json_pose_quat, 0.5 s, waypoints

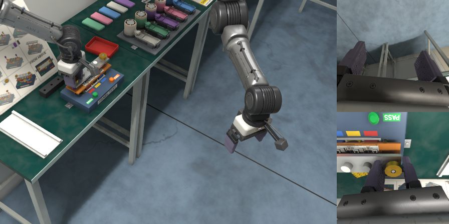R -10 -233 109, 0 1 -100, 65 -76 -1, 36. L 512 105 212, 0 0 -100, 0 -100 0, 94. Base. Camera 906 -474 1022, -53 39 -75, 48 87 12
{"right": {"position": [-0.010, -0.233, 0.109], "rotation": [0.003, -0.937, -0.348, 0.000], "gripper": 0.036}, "left": {"position": [0.512, 0.105, 0.212], "rotation": [0.000, 1.000, 0.000, -0.001], "gripper": 0.094}, "base": [0.000, 0.000, 0.000]}

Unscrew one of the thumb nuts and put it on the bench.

{"right": {"position": [-0.009, -0.233, 0.109], "rotation": [0.001, -0.974, 0.228, -0.004]}}
